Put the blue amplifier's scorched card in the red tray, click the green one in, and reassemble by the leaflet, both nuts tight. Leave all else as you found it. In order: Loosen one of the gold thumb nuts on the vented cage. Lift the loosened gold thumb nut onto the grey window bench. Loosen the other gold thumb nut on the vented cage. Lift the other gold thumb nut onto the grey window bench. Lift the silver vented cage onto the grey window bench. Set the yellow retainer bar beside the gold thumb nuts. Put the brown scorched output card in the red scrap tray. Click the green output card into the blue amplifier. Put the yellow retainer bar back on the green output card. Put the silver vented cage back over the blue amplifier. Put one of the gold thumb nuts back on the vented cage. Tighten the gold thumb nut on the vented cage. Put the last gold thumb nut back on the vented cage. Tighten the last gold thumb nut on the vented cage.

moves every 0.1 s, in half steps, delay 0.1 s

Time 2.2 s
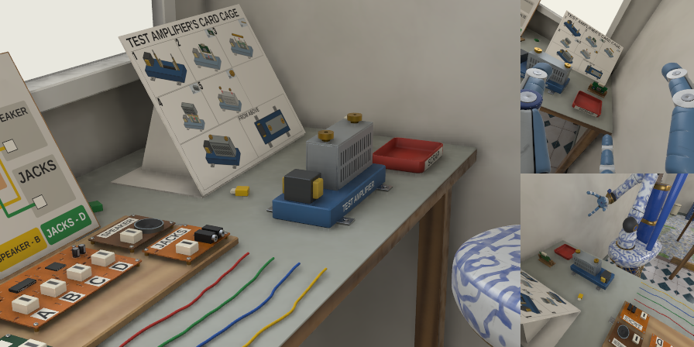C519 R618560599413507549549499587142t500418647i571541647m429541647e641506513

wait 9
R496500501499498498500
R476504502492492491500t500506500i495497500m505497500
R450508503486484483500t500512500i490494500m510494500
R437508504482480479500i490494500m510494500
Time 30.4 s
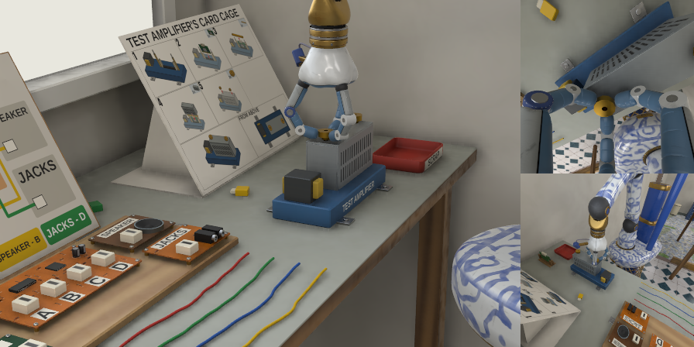C519 R524597582500600500600500497025t500477633i516509633m483509633e592503549

R500500500500476500500i496498500m499501500
R498500501500440500500t500502499i499500499m501499499
R498500501499402498500t500505498i496497497m506496497
R500500503500380497500t500508496i492495494m510494494
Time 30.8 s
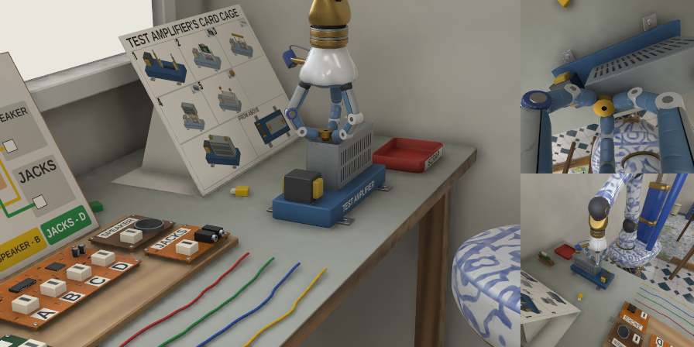C519 R524597582500600500598500519023t500476633i514508633m483510633e592503549

R498500501502376499500t500509495i490493492m511494493
R498498501500376500500
R498498501500376500500i491493493
R497498500500376500500t500507496
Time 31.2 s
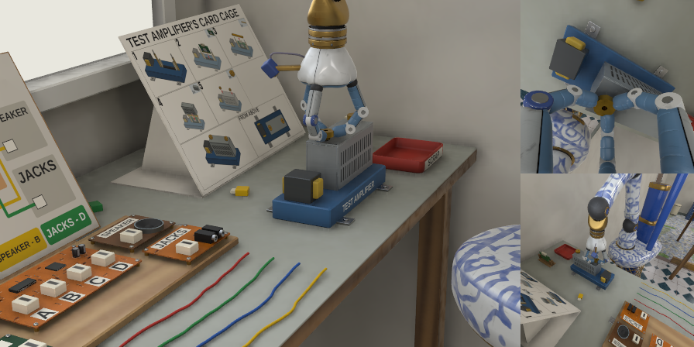C519 R524597582500600500549500587018t500479632i512509632m487508631e592503551

R499498498499376498500
R499498498499376498500e504504517
R499498498500376500500
R500498497500378500500
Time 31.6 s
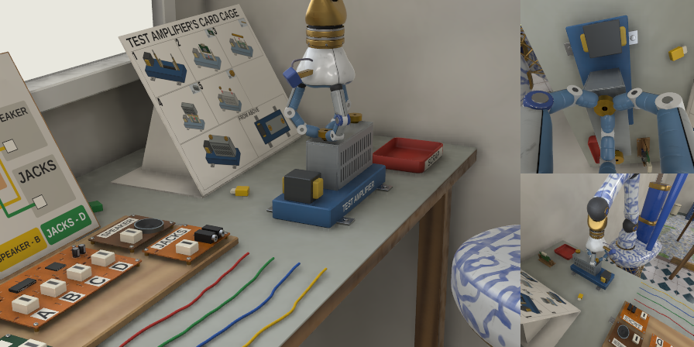C519 R523597582500600500462500592018t500479632i512509632m487508631e593504553

R500498497502378499500
R500498497500376500500
R502498496500376500500
R503498497499376498500e510504518
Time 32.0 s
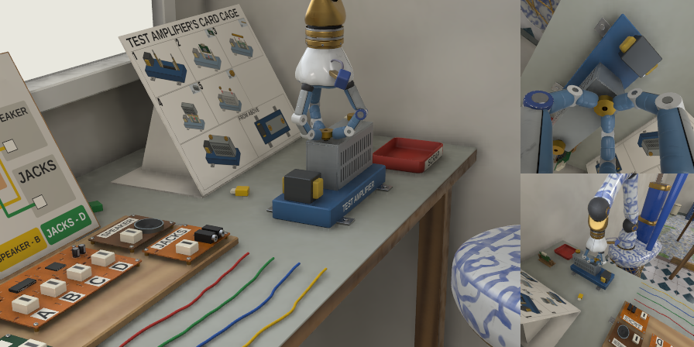C519 R522597582500600500402500517018t500479632i512509632m487508631e594504555

R503498497502378499500
R504498499502378499500
R504498499500376500500
R504500499499378498500
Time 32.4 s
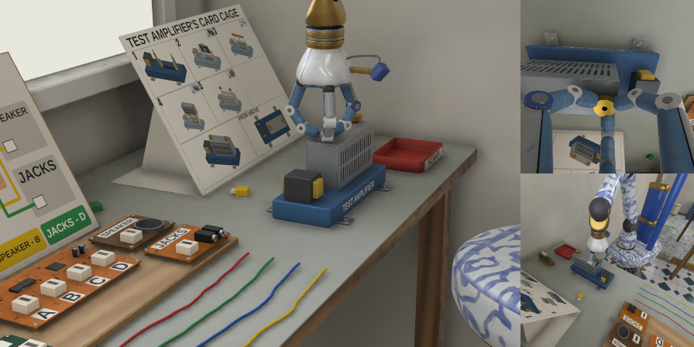C519 R523597581500600500424500434018t500479632i512509632m487508631e596505558

R506500500500376500500e512506526
R506500500502378499500
R504498502500376500500
R504500502500376500500i493492494
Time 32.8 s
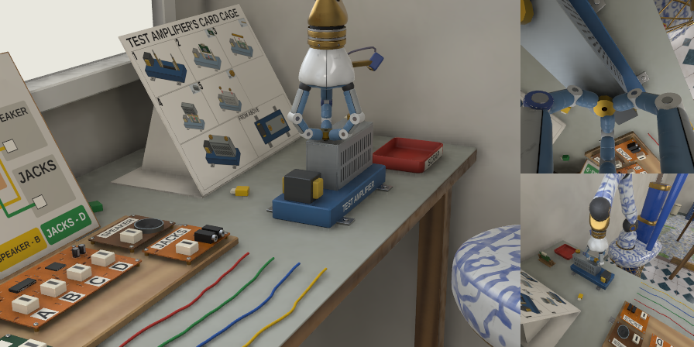C519 R523597581500600500503500400018t500479632i512509631m487508631e598506563

R504500502500376500500
R503500503502378499500e516520547
R503500503502384499500
R500498503500428500500
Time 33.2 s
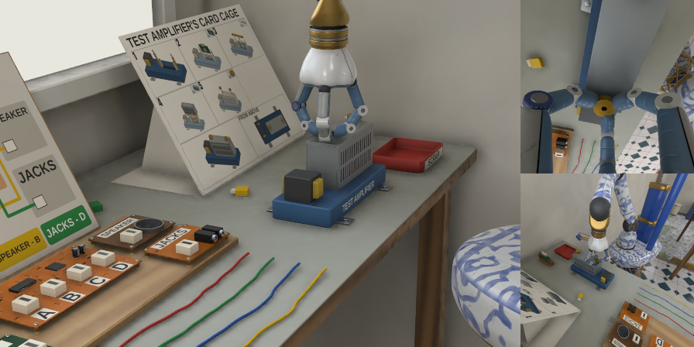C519 R524597581500600500580500440018t500479632i512508632m487508631e601509571

R500500503500472500500
hold
R500500500500500500500
hold
Rt500506497i494495496m506495496
R497498500500502500500t500502499i498498499m502498499
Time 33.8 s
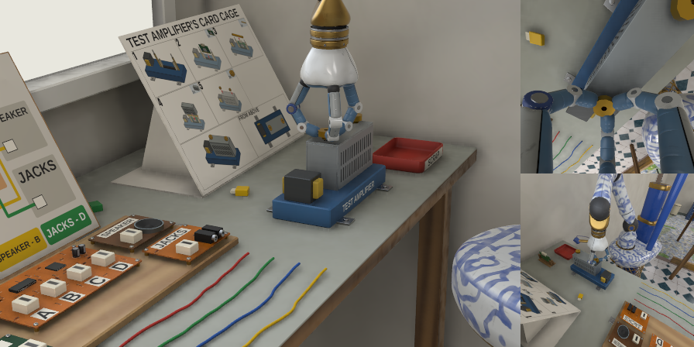C519 R524597581500600500591500460018t500479632i513508632m487508631e603511575

R496498501500506500500t500499500i501500500m499500500
R496500501500516500500i501500500m499501500
R497500500500530500500t500498500i501500500m499500500
R499500498500562500500t500497499i502500499m498500499
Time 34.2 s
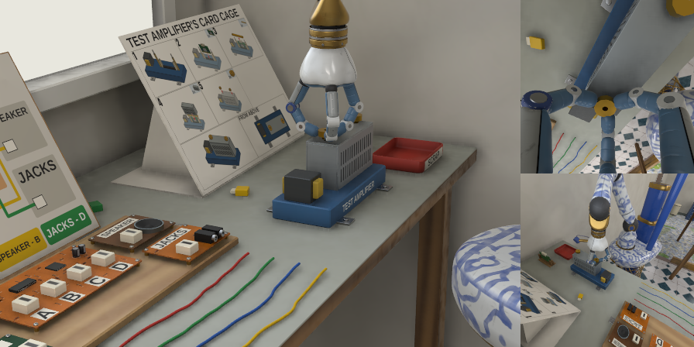C519 R524597581500600500588500453022t500478632i514509632m486510632e602511574

R499500498498594501500t500496500i505502500m495502500
R497500500498612501500t500498500i507504499m493502500
R498500501500614500500t500500501i507504500
R500500500500612500500i503502501m497501501
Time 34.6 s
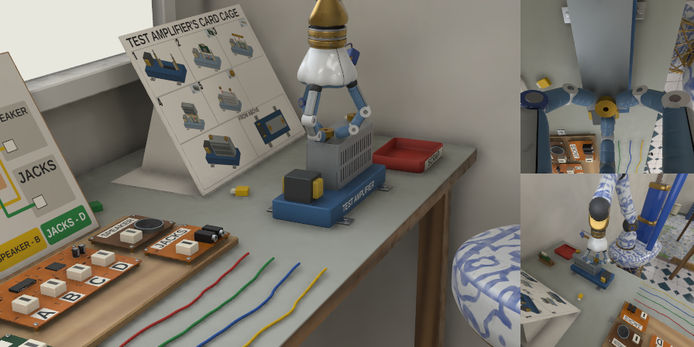C519 R523597581500600500539500408031t500474632i519511632m480511632e600508568

R500498500500612500500i501500501
R500498500500614500500
R497500500500614500500
R497500500501614502500
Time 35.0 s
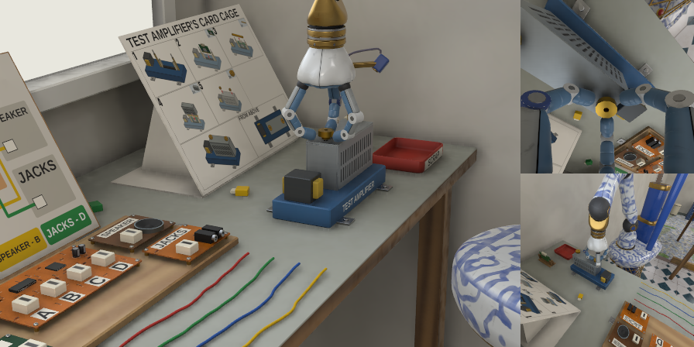C519 R523597581500600500459500409034t500475633i522512633m478512633e597505562

R498500501501612502500
R501498502498614501500
R501500502498614501500
R501500502500612500500
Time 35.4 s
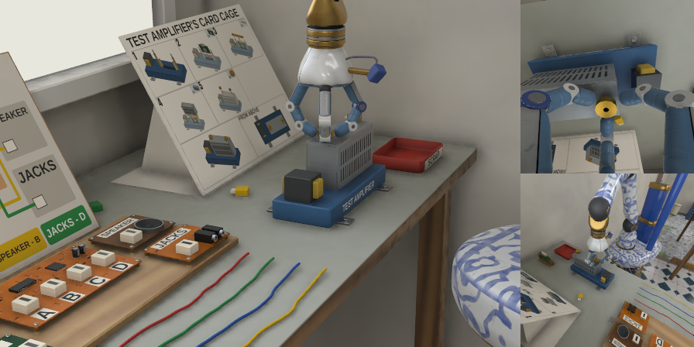C519 R523597582500600500405500468034t500475633i522512633m479512633e595504557

R500498500500612500500
R500498503500612500500
R500500503501614502500
R501500502501614502500
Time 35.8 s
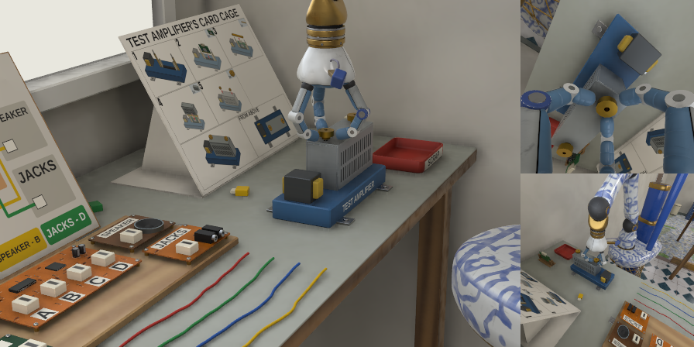C519 R523597582500600500412500547034t500475633i522512633m479512633e594504554

R501500502501614502500
R501500502498612501500e500500497
R500500500498614501500
R503498500500614500500
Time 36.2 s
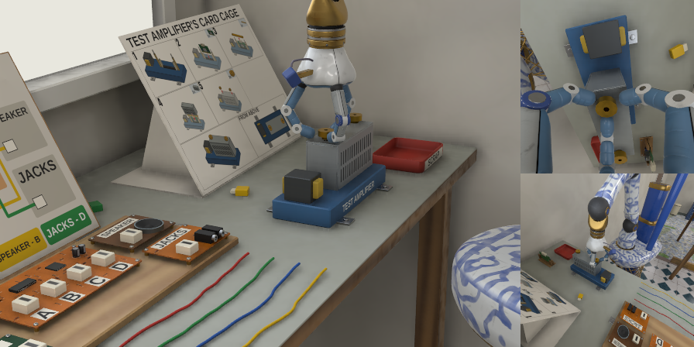C519 R523597582500600500475500597034t500475633i522512633m479512633e593504553

R502498499500612500500
R500500500501612502500
R500500500501606502500
R502500499500568500500
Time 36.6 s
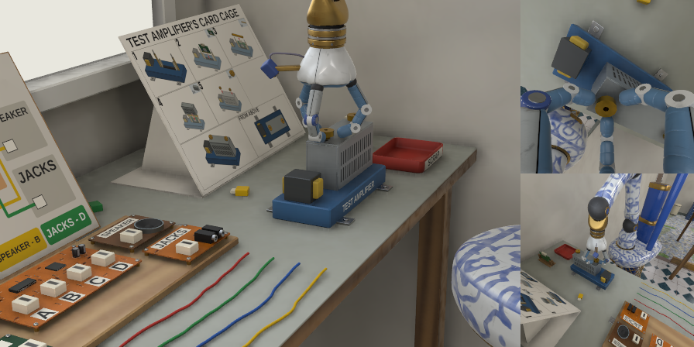C519 R523597582500600500545500590034t500475633i522512633m479512633e592503551

R502500499500524500500
R501500502500504500500
hold
Rt500503500i497499500m502499500
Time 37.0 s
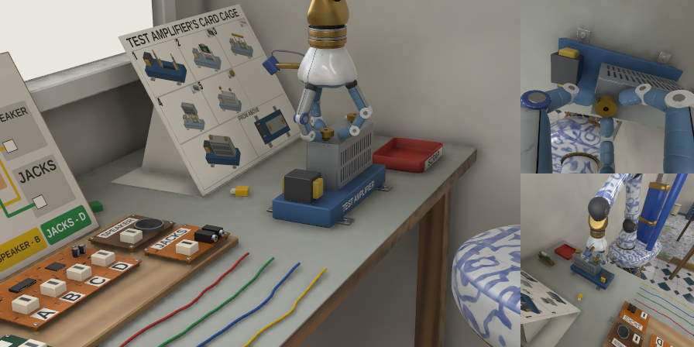C519 R524597582500600500570500572034t500475633i522512633m479512633e592503550

R501500502500498500500t500505500i495498500m504498500
R503500503500496500500t500505500m504498500
R501500502500496500500t500499500i496497500m504498500
R501500502500494500500i496497500m504498500
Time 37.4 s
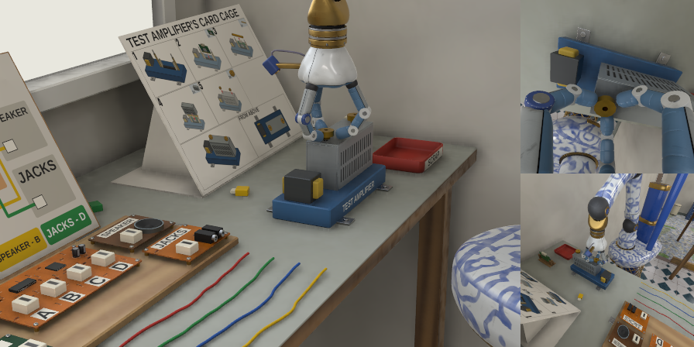C519 R524597582500600500568500573026t500478633i518510633m482510633e592503550

R501500502500494500500i496497500m504498500
R501500502500494500500i495498500m504498500
R500498500500490500500t500501500i499500500m501500500
R500500500500478500500t500504498i496498497m504498497
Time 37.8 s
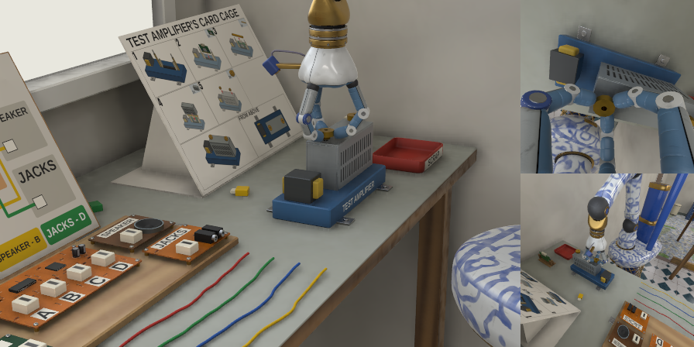C519 R524597582500600500565500576022t500476633i514508633m485509633e592503550

R498500501500444500500t500508496i492495494m507495494
R498500501500408500500t500509495i490493491m510494492
R497498500500390500500i491493493m509495494
R497498500502388499500t500509496i491493493m509494494
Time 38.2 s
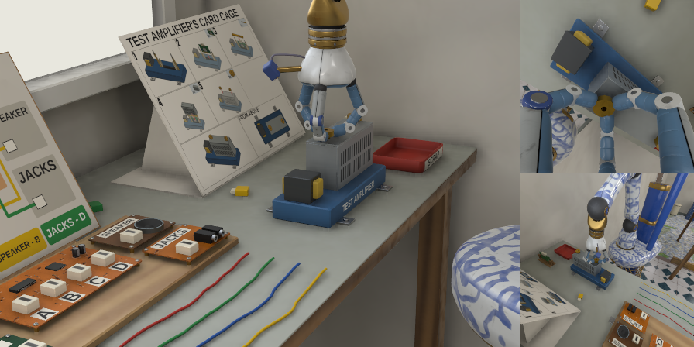C519 R523597583500600500523500597018t500478632i512508632m487508631e592503551

R497498500502386499500m509494495
R499498498499388498500i491492494e506502516
R499498498499386498500
R499498498500388500500
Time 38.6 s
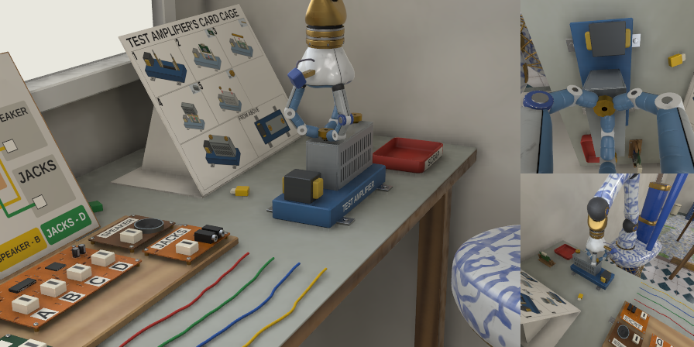C519 R523597582500600500453500588018t500479632i512509632m487508632e593504553

R499498496500386500500
R500498497500386500500
R500498497500388500500
R502498496500386500500
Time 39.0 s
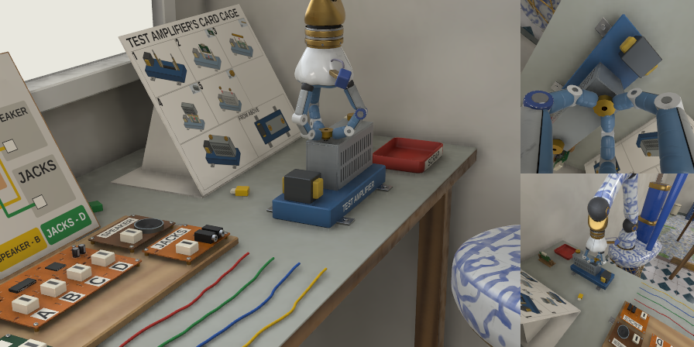C519 R522597582500600500404500527018t500479632i512508632m487508632e594504556

R503498497502386499500e509504516
R503496497502386499500i491491492
R503496497499388498500
R504496499499388498500
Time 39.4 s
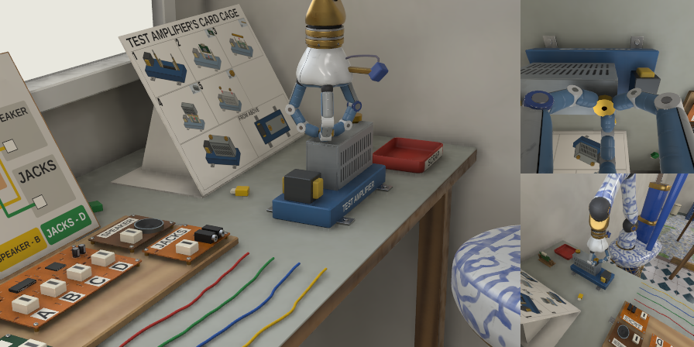C519 R523597581500600500421500439018t500479632i512508632m487508632e596505558

R504496499500388500500
R504498499500388500500
R503498500500388500500e512506526
R503498500502386499500i492491493
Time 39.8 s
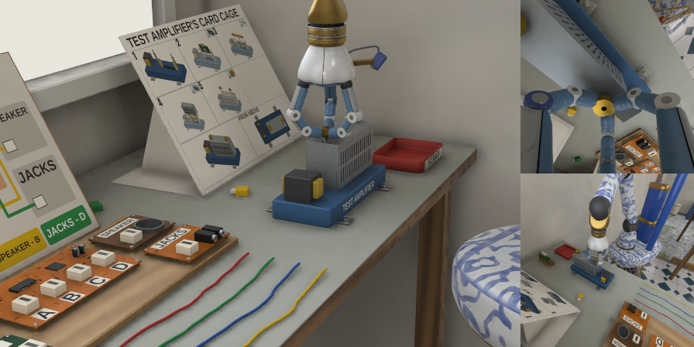C519 R523596581500600500480500402018t500479633i512508632m487508632e598506562

R503498500502388499500
R503498500500396500500
R501498502500434500500
R503498500500474500500
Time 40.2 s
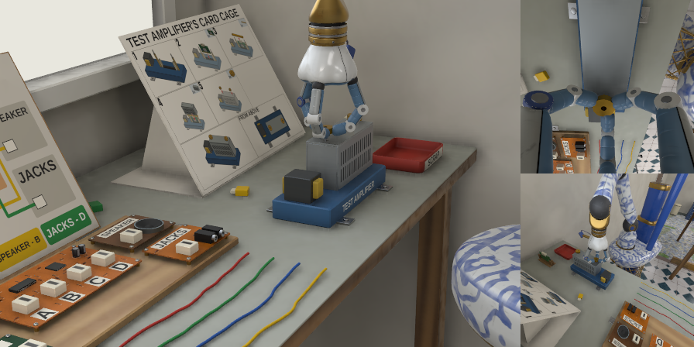C519 R524596581500600500562500421018t500478633i513507632m488508632e600507568

hold
hold
R500488500500526500500
R503476500500552500500m507493494
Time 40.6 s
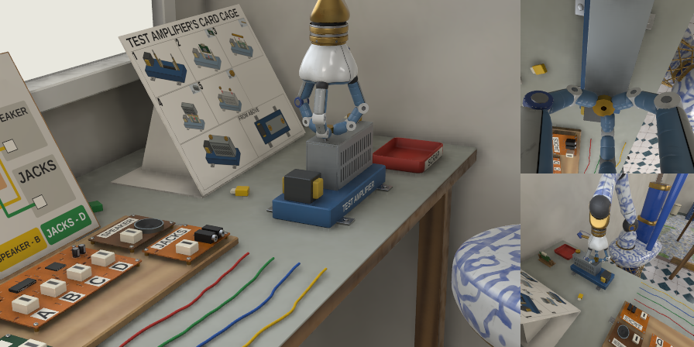C519 R524595581500600500565500424018t500478633i513507632m488508632e601508568

R517470498500578500500
R531474497500594500500
R543482498500602500500
R549492495500604500500
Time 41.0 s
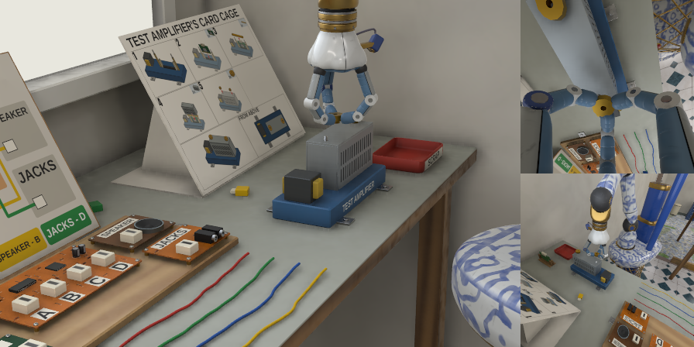C519 R528590581500600500511500401018t500478633i513507632m488508632e602504559

R551498495500604500500
R551502495500604500500
R548510498500604500500
R544518496500604500500
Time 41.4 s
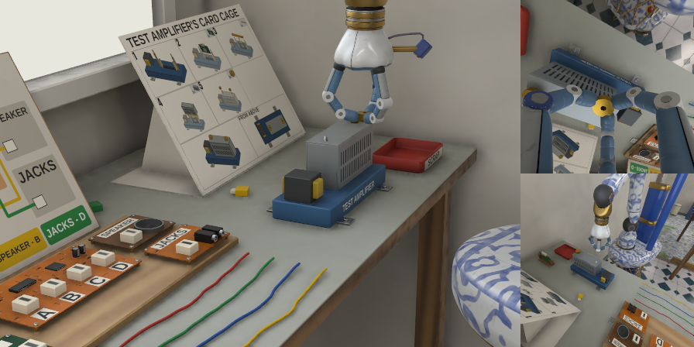C519 R539590580500600501439500421018t500478633i513507632m488508632e605500543

R540528497497604500500
R533536498498606501500
R523542499500606500500
R517546498500602500500t500510494i492492494m506493495
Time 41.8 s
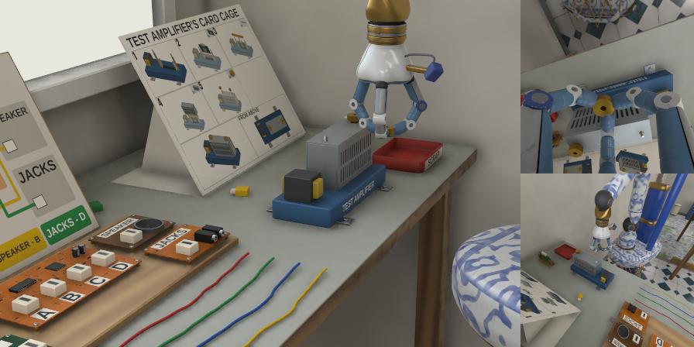C519 R546597579499600500401499485018t500478633i513507632m488508632e606499536

R513554500500592500500
R508562501500578500500
R503574500500546500500e499510572
R500578500
